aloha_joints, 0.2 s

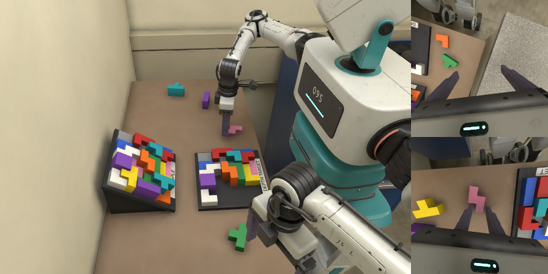R joints 70 78 -84 138 77 -84 78, 293 -292 24, 0 0 -100, 30 95 0, 39. L joints 96 72 -85 132 98 -97 80, 329 282 139, 0 0 -100, -34 94 0, 128. Torso joints 383. Base. Camera 526 560 778, -13 -73 -67, -99 17 1
[1.672, 1.257, -1.487, 2.297, 1.714, -1.686, 1.400, 1.00, 1.221, 1.362, -1.473, 2.405, 1.342, -1.464, 1.362, 0.30, 0.383, 0.000, 0.000, 0.000]

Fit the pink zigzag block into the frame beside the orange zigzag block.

[1.672, 1.257, -1.487, 2.297, 1.714, -1.686, 1.400, 1.00, 1.199, 1.358, -1.486, 2.400, 1.311, -1.443, 1.365, 0.30, 0.383, 0.000, 0.000, 0.000]
